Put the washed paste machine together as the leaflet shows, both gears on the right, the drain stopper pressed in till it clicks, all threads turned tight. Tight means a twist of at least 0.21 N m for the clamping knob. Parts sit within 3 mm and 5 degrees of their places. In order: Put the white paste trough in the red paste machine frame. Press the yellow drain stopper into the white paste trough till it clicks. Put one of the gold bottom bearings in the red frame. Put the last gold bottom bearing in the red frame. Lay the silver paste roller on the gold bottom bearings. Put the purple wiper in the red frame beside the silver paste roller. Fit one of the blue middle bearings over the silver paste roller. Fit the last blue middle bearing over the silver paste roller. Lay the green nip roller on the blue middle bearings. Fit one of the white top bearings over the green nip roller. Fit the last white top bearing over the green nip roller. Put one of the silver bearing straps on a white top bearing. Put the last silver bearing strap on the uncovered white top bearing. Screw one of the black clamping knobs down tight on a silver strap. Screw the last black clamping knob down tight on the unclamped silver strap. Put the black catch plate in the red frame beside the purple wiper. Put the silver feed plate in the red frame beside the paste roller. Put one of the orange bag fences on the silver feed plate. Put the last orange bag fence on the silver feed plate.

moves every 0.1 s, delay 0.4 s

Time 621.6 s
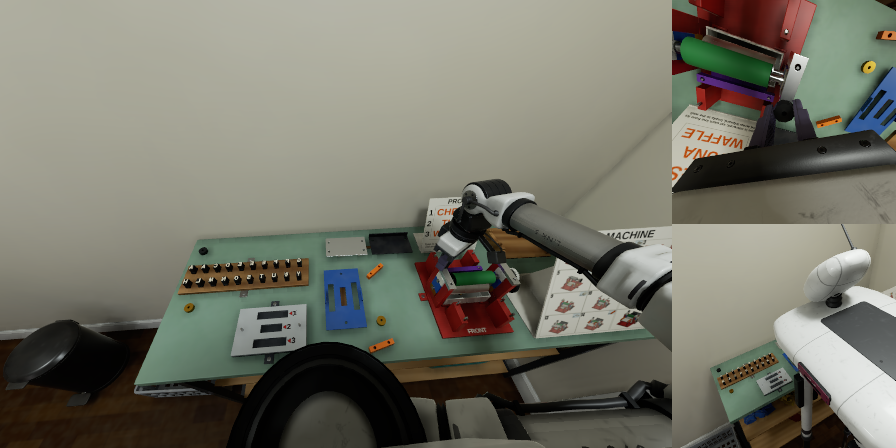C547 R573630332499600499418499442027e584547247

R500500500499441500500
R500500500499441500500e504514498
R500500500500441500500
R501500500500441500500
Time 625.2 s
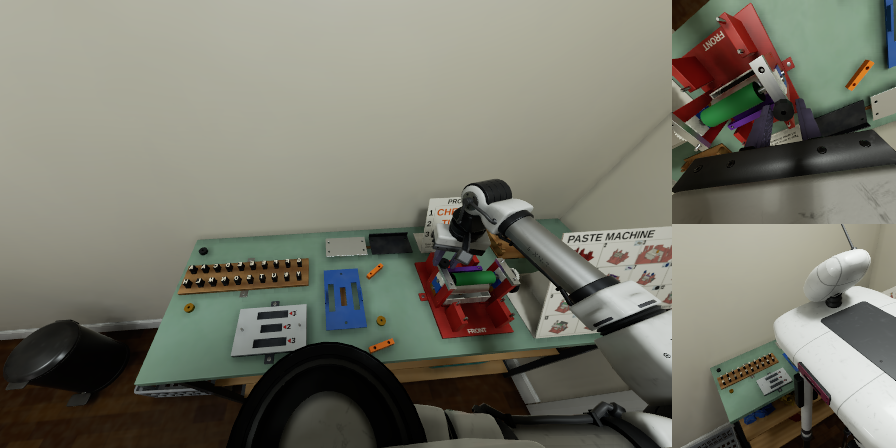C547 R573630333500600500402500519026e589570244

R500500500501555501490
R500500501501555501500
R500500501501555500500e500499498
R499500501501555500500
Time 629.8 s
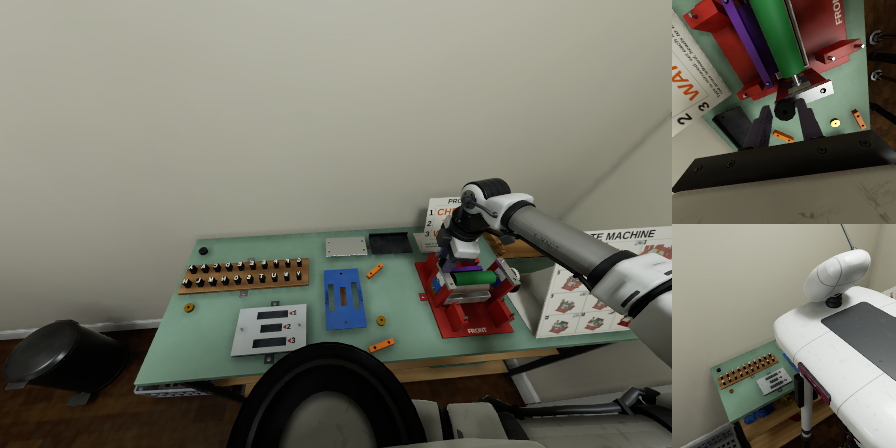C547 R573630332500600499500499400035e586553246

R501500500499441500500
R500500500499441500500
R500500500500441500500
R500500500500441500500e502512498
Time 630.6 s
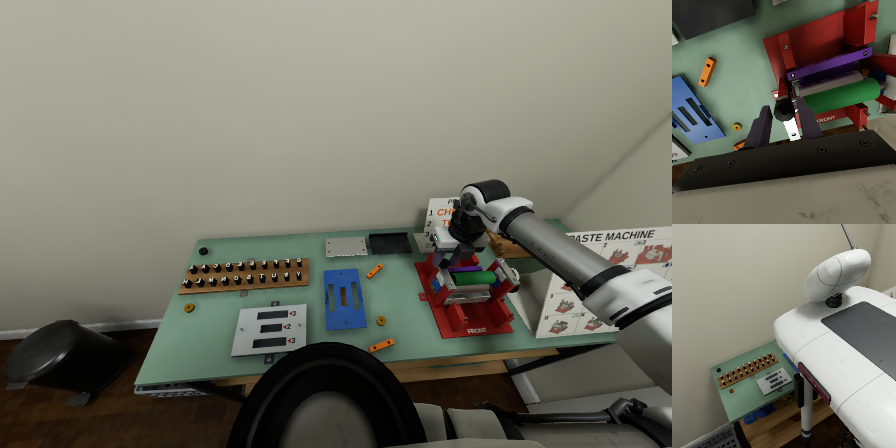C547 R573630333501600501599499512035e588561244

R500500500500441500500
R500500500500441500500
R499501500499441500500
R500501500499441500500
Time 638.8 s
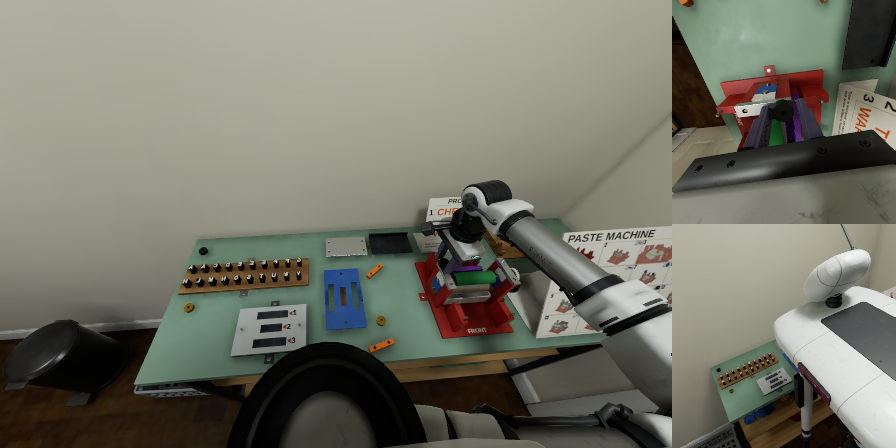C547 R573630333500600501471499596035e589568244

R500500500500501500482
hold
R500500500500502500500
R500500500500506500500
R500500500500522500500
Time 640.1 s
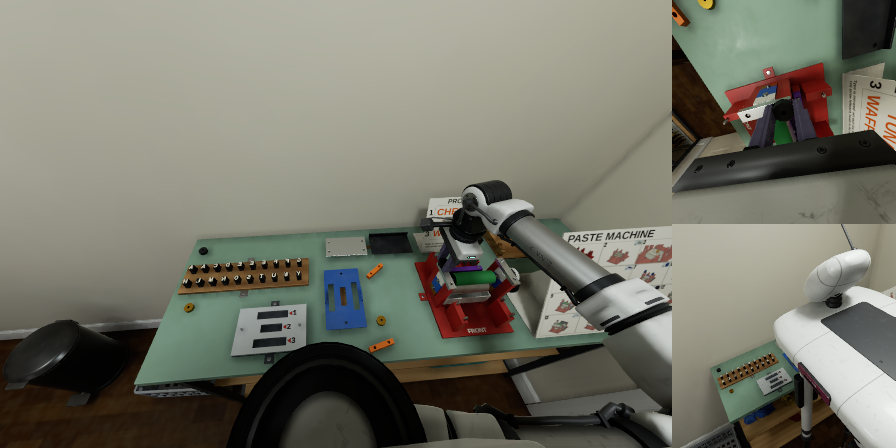C547 R573630332500600500507500600026e589567244

R500500501501552500500
R500500501501552500500
R500500501501552499500
R500500501501552499500
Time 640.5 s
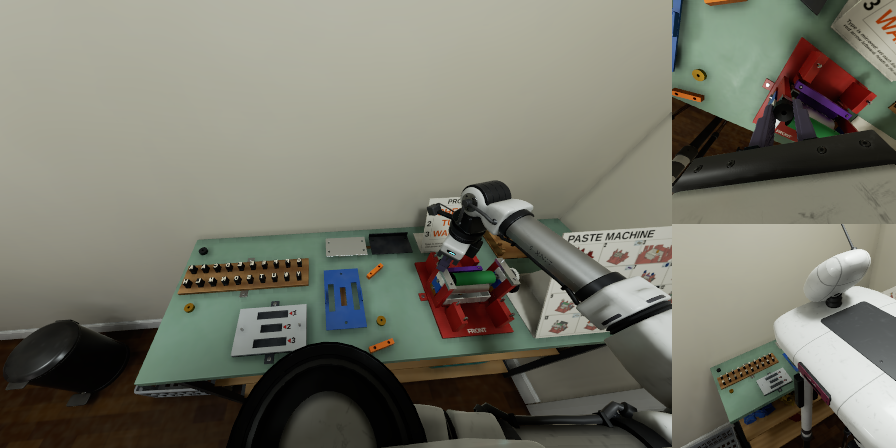C547 R573630332500600500572500569025e589565244

R500500501501552499500
R500500501501552499500
R501500501501552499500
R501500501501552499500e499495501
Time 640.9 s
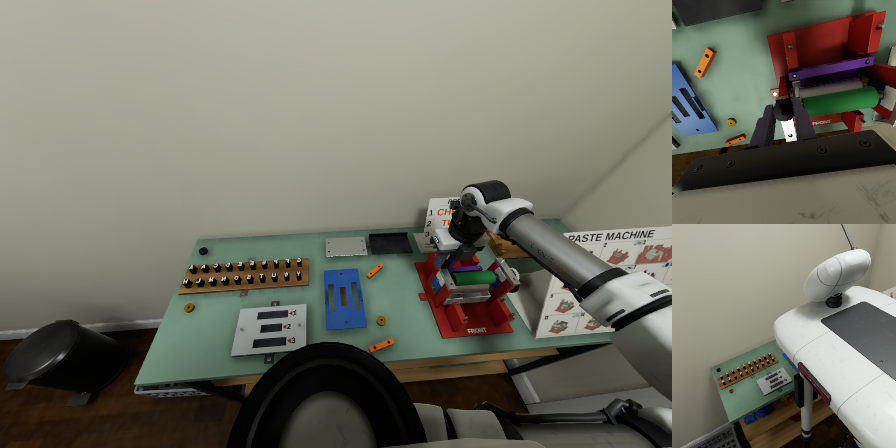C547 R573630332500600500600500502025e588562245

R501500501501550500500
R500500501501542500500
R500500501501531500500
R500500501501522500500
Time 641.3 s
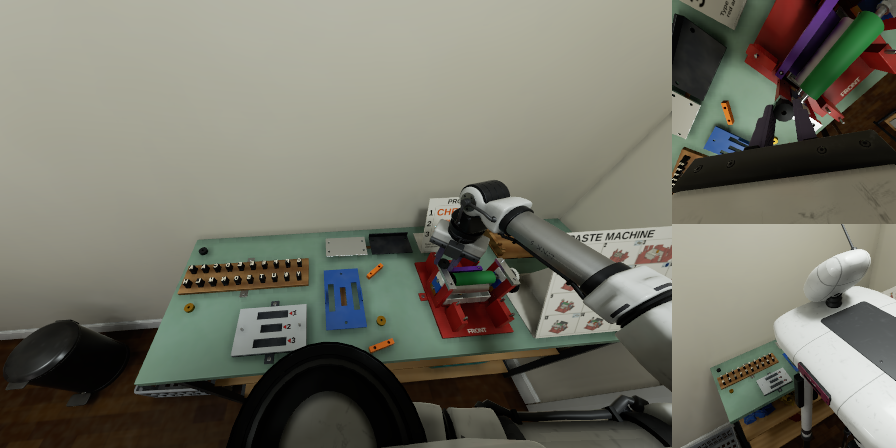C547 R573630332501600499575499434025e587559245

R501500501501516499500
R501500501501509499500
hold
hold
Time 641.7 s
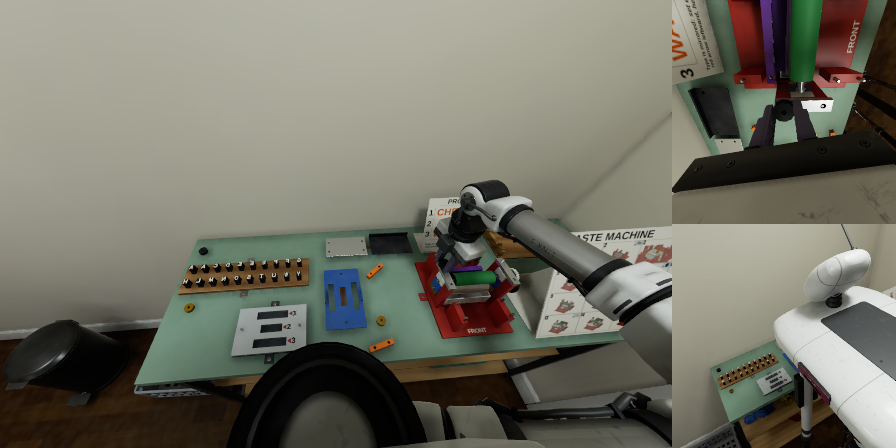C547 R573630332500600499525499403025e587557245

R501500501501501500500
R501500501501503500500
R501500501501512500500
R500500501501520500500
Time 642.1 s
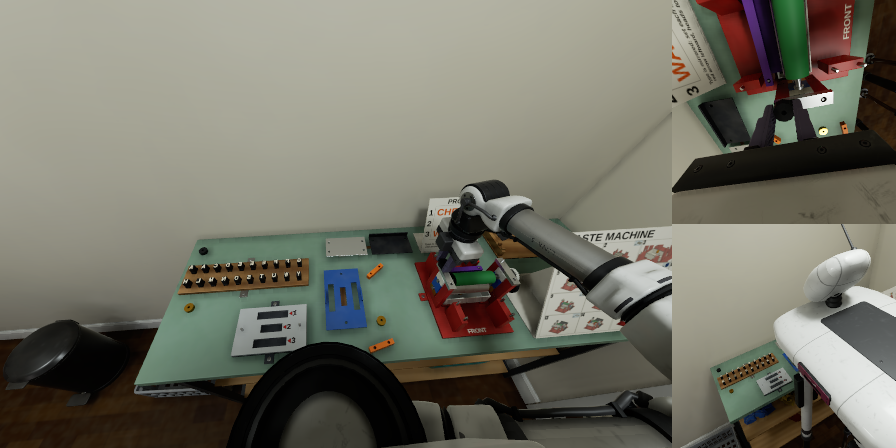C547 R573630332500600499511499401025e587556246

R500500501500520500500
R501500501500516499500
R501500501500510499500
hold
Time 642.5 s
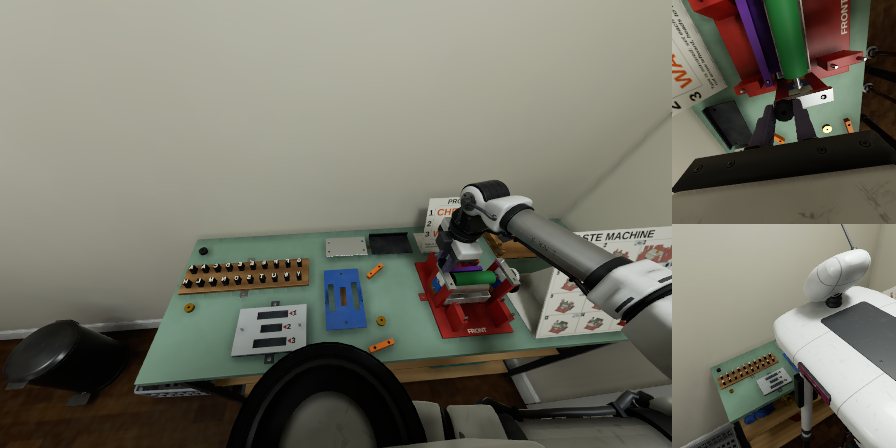C547 R573630332500600499500499400025e587556246

hold
R500500500500500500500
hold
hold
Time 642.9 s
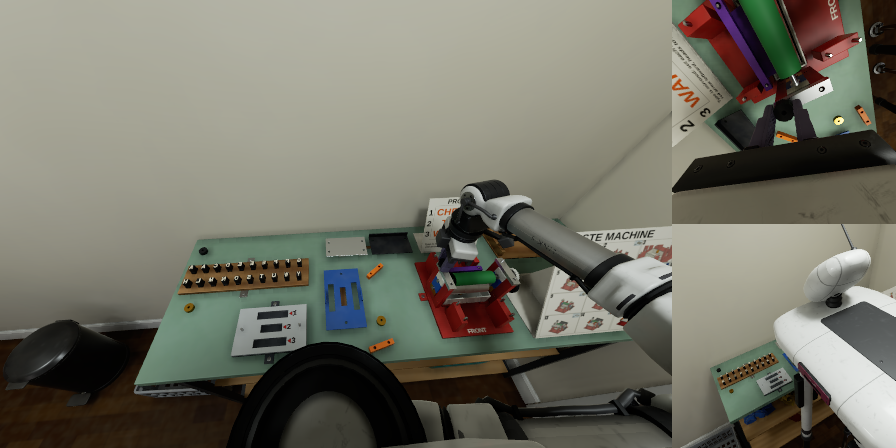C547 R573630332500600499482499402025e586554246

hold
R500500500500500500522
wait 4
R500493501500501500500
R498486501
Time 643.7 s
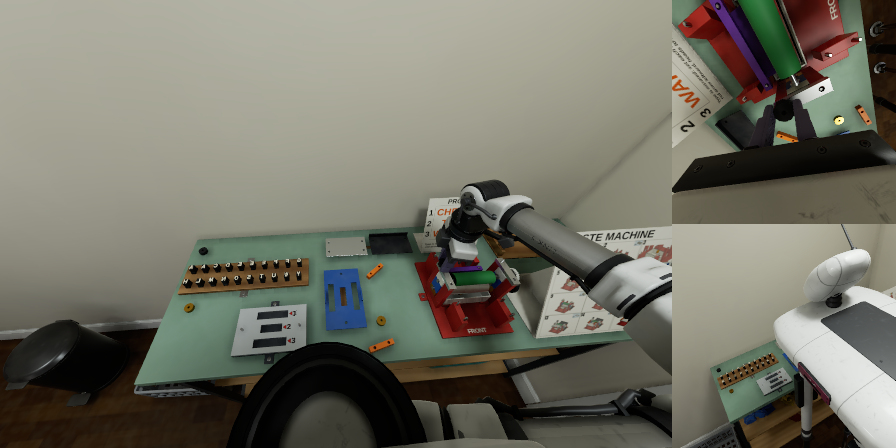C547 R573630332500600499482499402032e586554246

R487488503500499500500
R472497504500497500500
R456504508500491500500
R446506510500484500500
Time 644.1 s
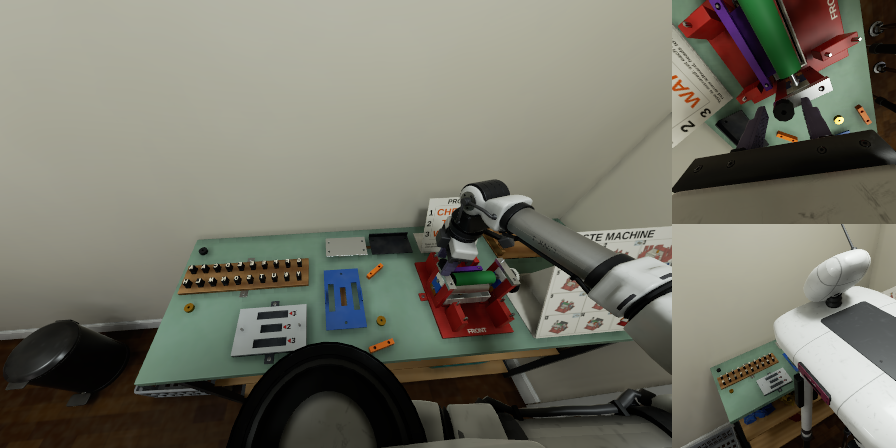C547 R573630332500600499481499402047e586554246

R440507511500476500500
R440507510500469500500
R440507510500464500500
R441507511500463501500e494511542
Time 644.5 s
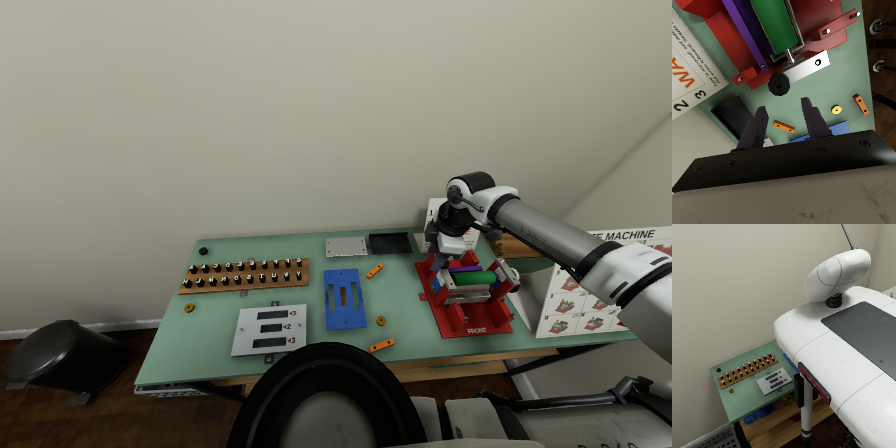C547 R563627334501600499487499401047e586551250

R441507511500463501500
R441507510500462500500
R441507510500462500500
R441507510500463501500
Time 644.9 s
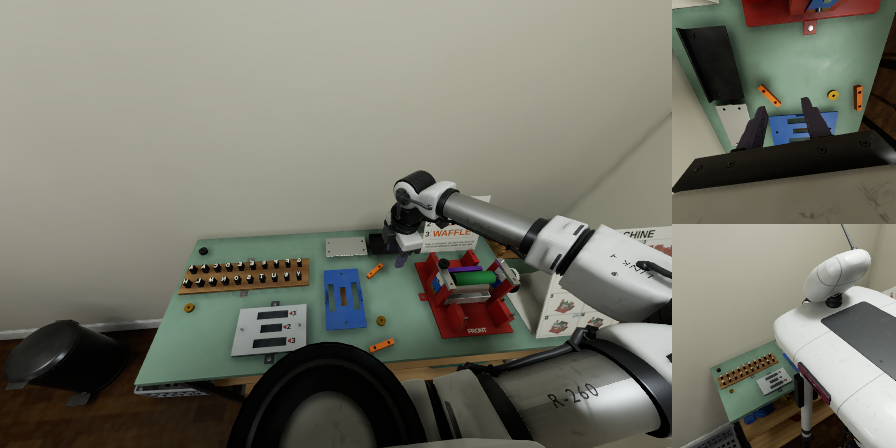C547 R538630339501600499528499404047e584552265

R441507511500463501500
R441507511500463500500
R441507510500462500500
R441507510500462500500
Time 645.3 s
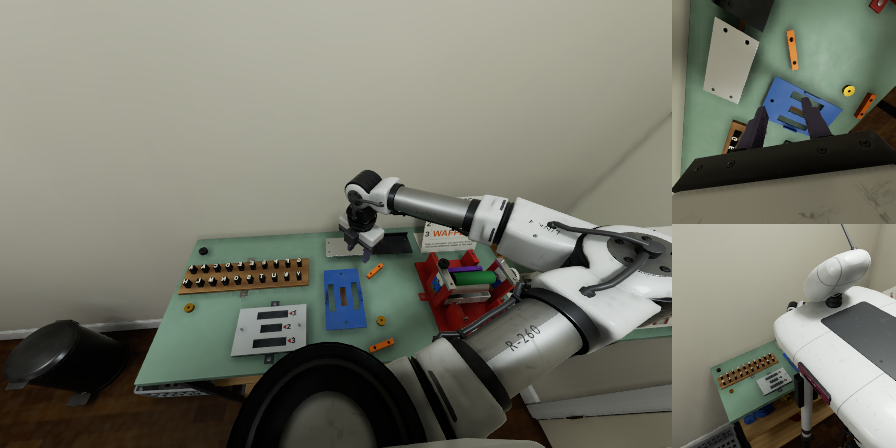C547 R514633343502600500574499433047e578556285

R441507510500463501500
R441507510500463501500e458515539
R441507510500463501500
R441506511501462500500
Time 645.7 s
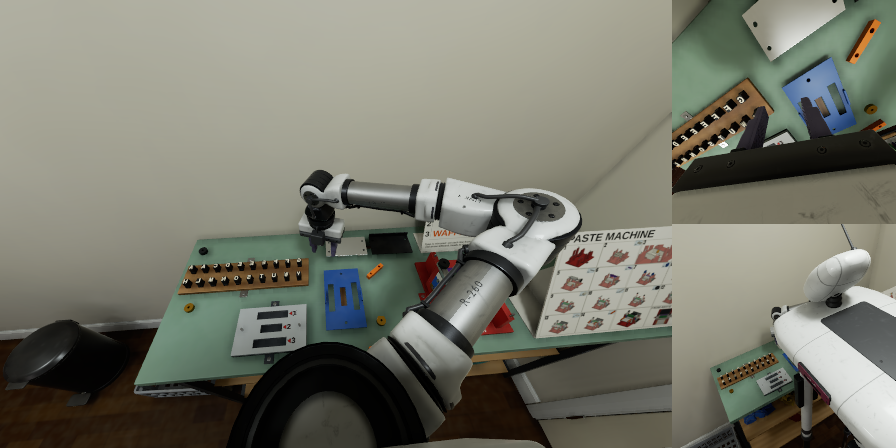C547 R489636348501600500598499480047e566560305

R441506511501462500500
R441507510500463500500
R441507510500463500500
R441507510500462501500
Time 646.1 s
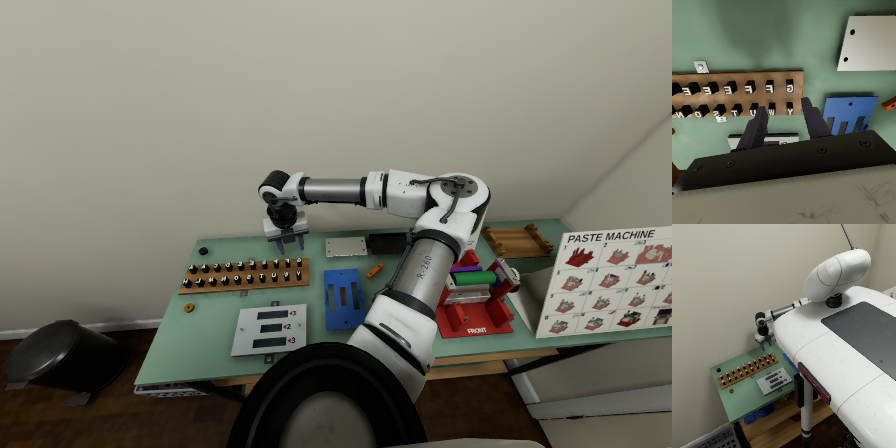C547 R465639352501600500594500534047e548565322

R441506511500462501500
R441506511500463500500
R441507510500463500500
R441507510501465501500
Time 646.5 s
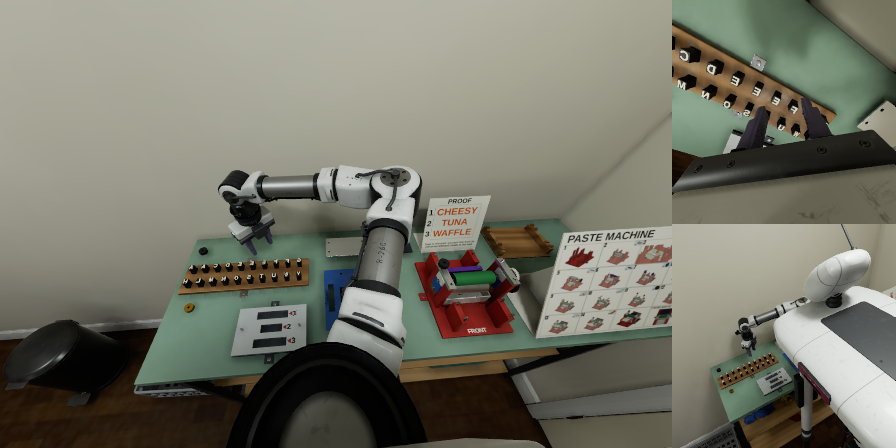C547 R440642356501600500563499577047e525569333

R442507511501470501500
R443506511500477501500
R449505510500485500500
R458504508501492500500
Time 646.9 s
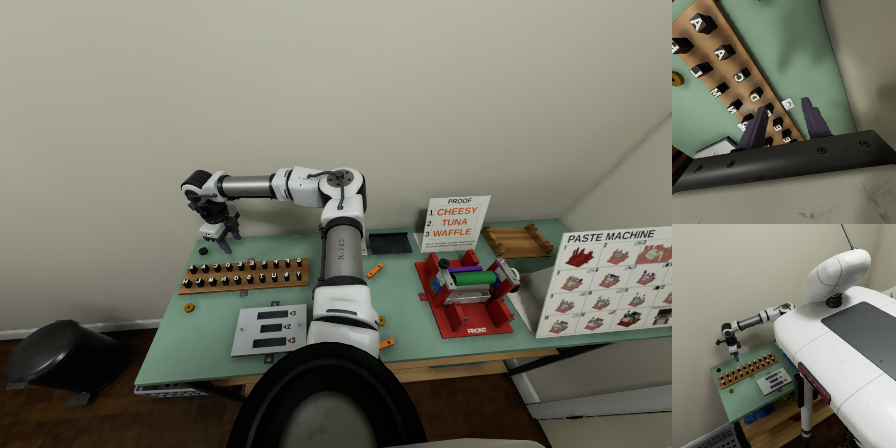C547 R416645361501600499514500599047e501573337

R472505506501497501500
R485508504
R495507503
hold
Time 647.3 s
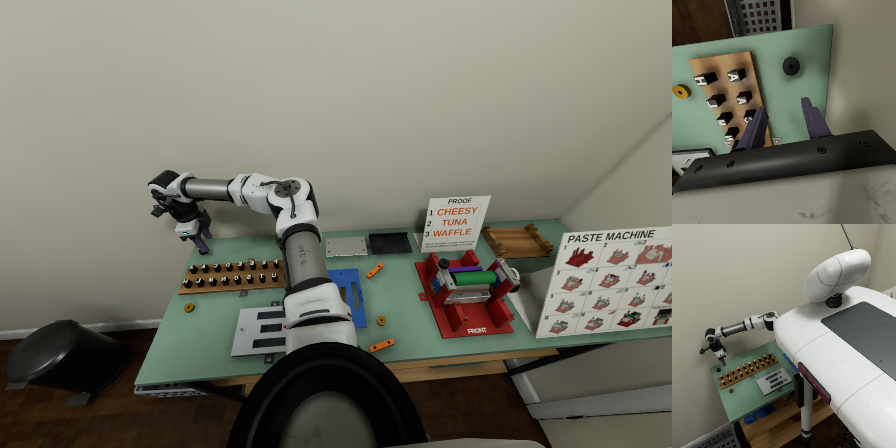C547 R393648365501600499479501598047e476578335

hold
R500499500
hold
hold
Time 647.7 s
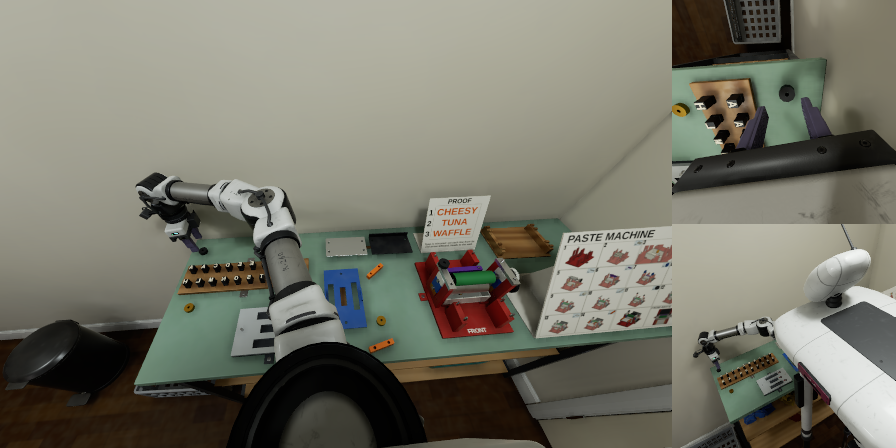C547 R385650366500600500477500597047e466580331

R499509502500501500492
R498518504500503500500
R499525503500504500500
R500526502500504500500
R500523500
R500518500
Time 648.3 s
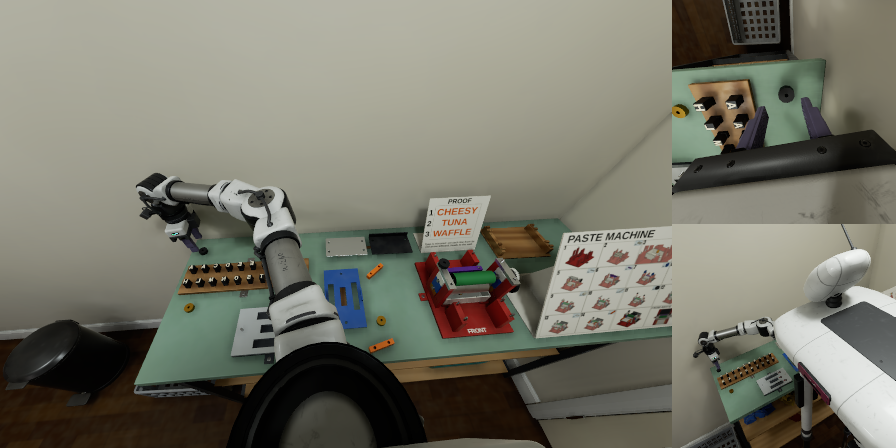C547 R384651367500600500477500597047e466581331

R500510500
hold
hold
R500500500500500500478
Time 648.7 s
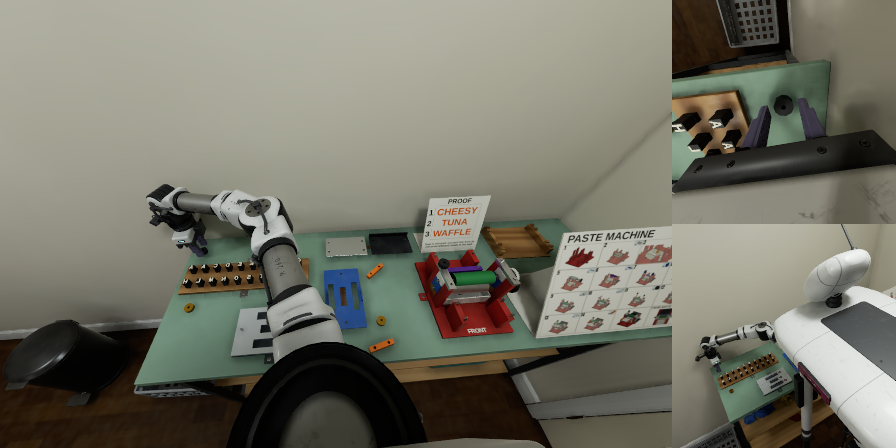C547 R384661368500600500482500598039e464586330

hold
hold
hold
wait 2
R500498500
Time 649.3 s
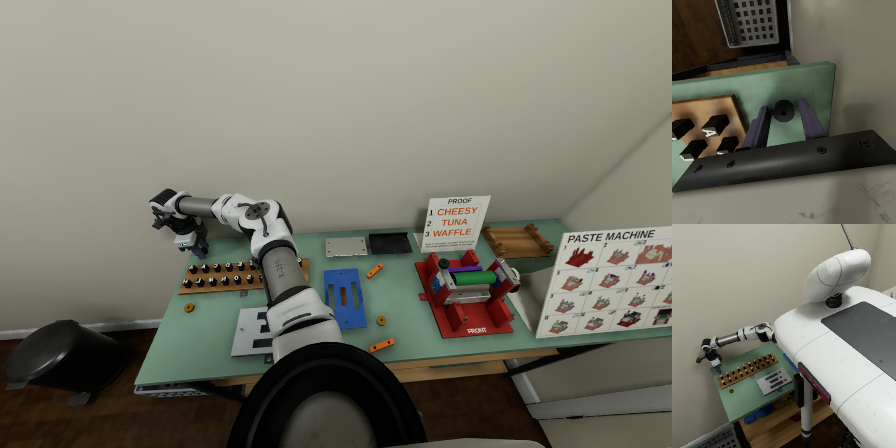C547 R384664368500600500482500598039e464587330

R502490500
R506481500
R518474499500497500500
R531472497500492500500
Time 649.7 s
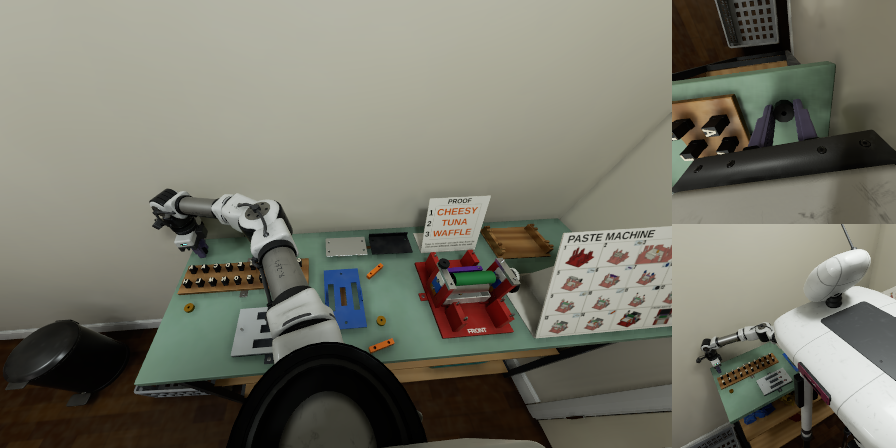C547 R384664368500600500482500598026e464587330

R543472496500486500500
R550473495500481499500
R553474495499478499500
R554476495499478499500
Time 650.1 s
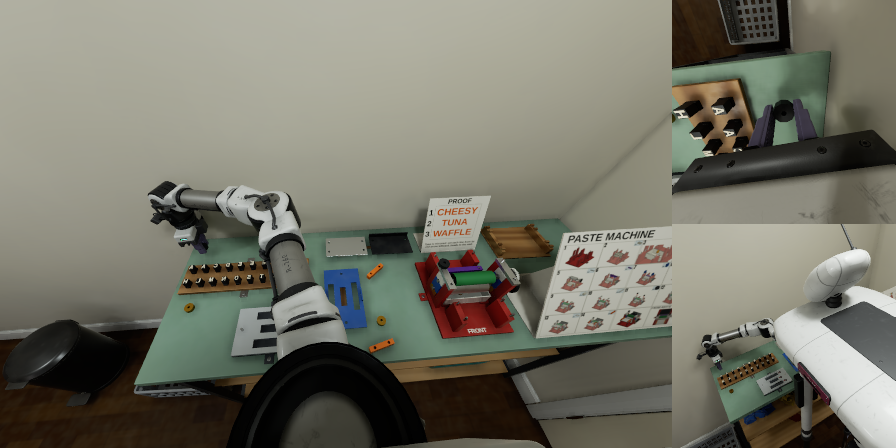C547 R389656367500600500479500598026e469583332

R555477494499478500500
R555478494499477500500
R555478495499477499500e553489493
R554478495500477499500e551492490
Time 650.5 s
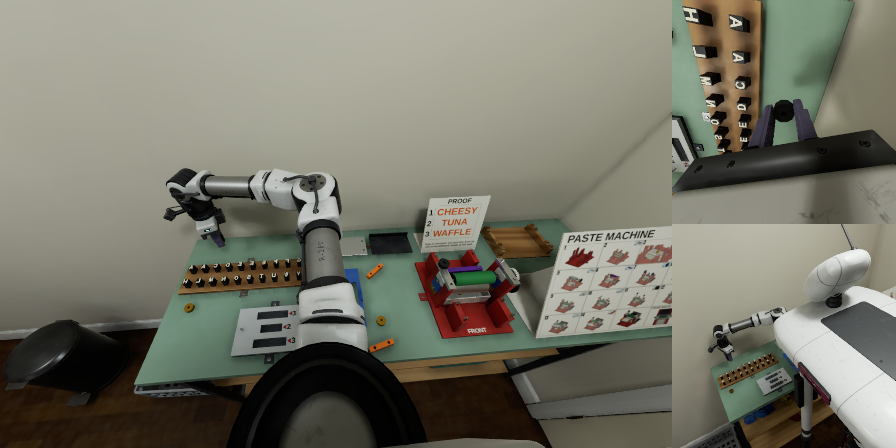C547 R409645365500600500454500589026e491575337

R555478495500477499500e552490486
R555478495499477499500
R555478495499478499500
R554478495499478500500
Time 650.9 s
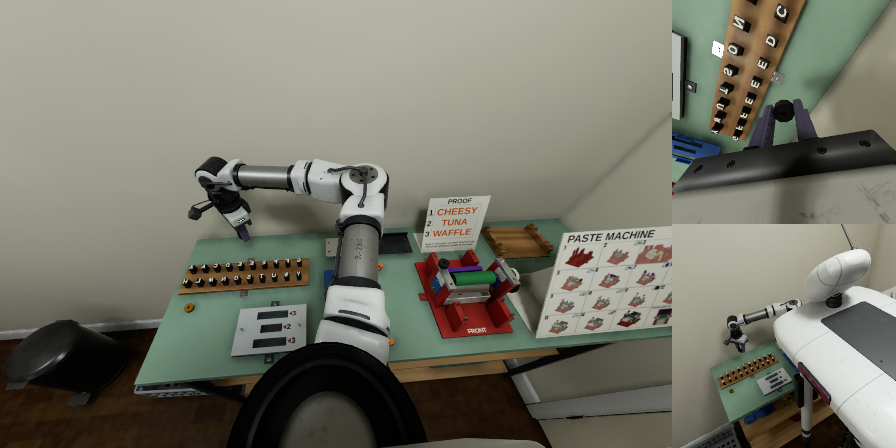C547 R431636363500600500428500570026e514570336

R552479495499479500500
R549480495499482499500
R542483496500487499500
R534486497500492499500
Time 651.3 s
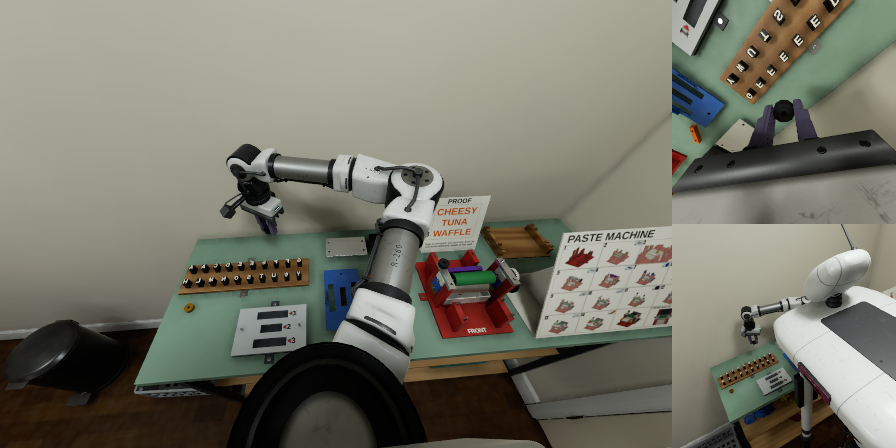C547 R454626361500600500410500544026e535565329

R525490498500496500500
R518493498
R510496499
hold
